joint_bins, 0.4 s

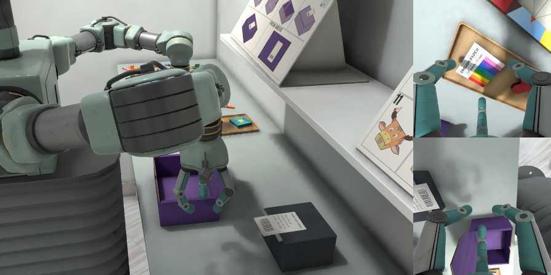R joints 123 47 -120 127 -101 88 87, 386 -220 879, 0 0 -100, -76 65 0, 44, tips 0 -30 147, 26 15 147, -26 15 147. L joints 87 65 -89 111 -126 109 73, 439 353 808, 0 0 -100, 48 88 0, 105, tips 0 60 147, 53 -30 147, -52 -30 147. Torso joints 231. Base. Camera 225 -938 1386, 20 87 -44, 97 -22 1

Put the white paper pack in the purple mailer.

128 128 128 128 128 128 128 79 128 128 128 128 128 128 128 128 128 124 131 126 130 128 122 118 188 128 128 128 128 128 128 128 128 128 128 128 128 128
